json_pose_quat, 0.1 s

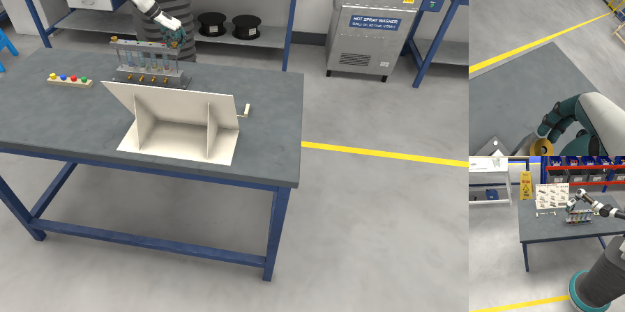R 663 -179 1042, 0 0 -100, 41 91 0, 33, tips 15 23 124, 24 71 125, 6 70 125, -10 40 66, -21 39 59. Base. Camera 1889 -591 1663, -61 35 -71, 49 87 1
{"arm": {"position": [0.663, -0.179, 1.042], "rotation": [0.000, 0.210, 0.978, 0.001], "gripper": 0.033, "thumb": [0.015, 0.023, 0.124], "index": [0.024, 0.071, 0.125], "middle": [0.006, 0.070, 0.125], "ring": [-0.010, 0.040, 0.066], "little": [-0.021, 0.039, 0.059]}, "base": [0.000, 0.000, 0.000]}

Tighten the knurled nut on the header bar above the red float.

{"arm": {"position": [0.663, -0.179, 1.041], "middle": [0.006, 0.071, 0.125], "ring": [-0.010, 0.040, 0.065]}}
